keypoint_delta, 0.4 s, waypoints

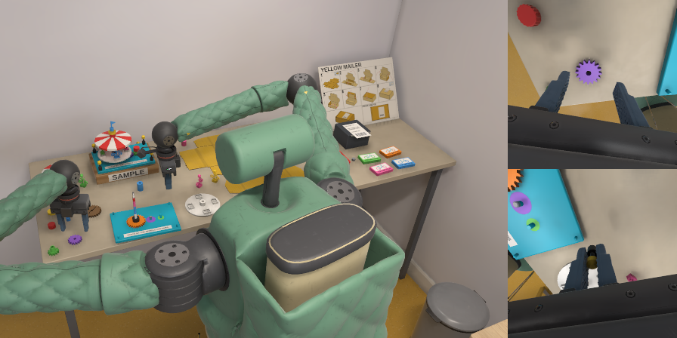R -241 1073 1394, 1 100 1, -29 0 96, 13. L -511 1098 1177, 0 100 -1, 100 0 4, 62. Camera 1155, 4 58 82, 100 -6 0

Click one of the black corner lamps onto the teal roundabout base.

R503529472497500510504500485 L494519495500499501500499506
